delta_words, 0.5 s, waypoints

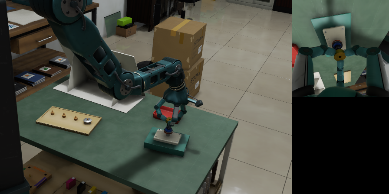R 145 767 1225, -17 98 -12, -80 -21 -57, 24, tips 0 -22 136, 17 10 135, -16 9 135. Base. Camera 871, 4 47 88, 100 -7 0

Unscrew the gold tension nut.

R away 1 cw 22 open 4t500497500i501501500m499501500 B500500500
